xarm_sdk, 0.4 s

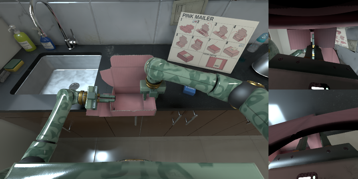R 428 -83 905, 0 0 -100, 0 -100 0, 42. L 415 110 918, 7 -98 -18, 97 2 25, 8. Base. Head 0 54. Camera 121 -1 1406, 59 0 -81, 0 -100 0
right.set_servo_cartesian([428.3, -82.7, 904.7, -179.8, 0.0, 0.2])
right.set_gripper_position(328)
left.set_servo_cartesian([414.8, 110.4, 918.1, 125.5, 71.7, 38.0])
left.set_gripper_position(64)
base.move(0.0, 0.0, 0.0)
head.move(0.0, 54.3)

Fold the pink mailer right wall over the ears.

right.set_servo_cartesian([430.6, -93.7, 890.6, -190.8, 0.2, 0.2])
right.set_gripper_position(191)
left.set_servo_cartesian([415.8, 109.7, 905.3, 130.5, 71.6, 42.9])
left.set_gripper_position(97)
base.move(0.0, 0.1, 0.0)
head.move(-0.1, 54.3)
